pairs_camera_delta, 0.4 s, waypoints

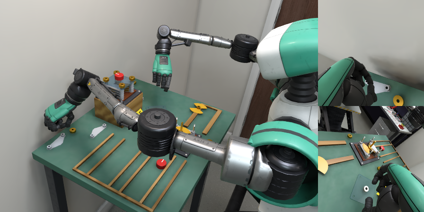R 23 -73 1183, -8 82 57, 7 57 -82, 18, tips 16 24 106, 17 70 108, 6 43 75, -10 40 66, -22 39 60. L -344 82 996, -8 82 57, 94 -14 33, 0, tips 17 -39 106, 19 -51 107, 7 -43 69, -10 -41 61, -21 -40 55. Base. Camera 709, 8 -82 -57

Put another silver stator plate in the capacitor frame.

R: position x=-59 y=-18 z=+46 rotation rx=-2.5 ry=+24.0 rz=+16.8 grip=-3 thumb thumb_x=+0 thumb_y=+2 thumb_z=+0 index index_x=+0 index_y=-4 index_z=-1 middle middle_x=+0 middle_y=+0 middle_z=-2 ring ring_x=+0 ring_y=+0 ring_z=-1 little little_x=+1 little_y=+0 little_z=-1 | L: position x=+0 y=+0 z=+0 rotation rx=+0.0 ry=+0.1 rz=+0.0 grip=+1 thumb thumb_x=+0 thumb_y=-1 thumb_z=-1 index index_x=+0 index_y=+3 index_z=-1 middle middle_x=+0 middle_y=+0 middle_z=+0 ring ring_x=+0 ring_y=+0 ring_z=+0 little little_x=+0 little_y=+0 little_z=+0 | base forward=+0 left=+0 turn_left=+0.0
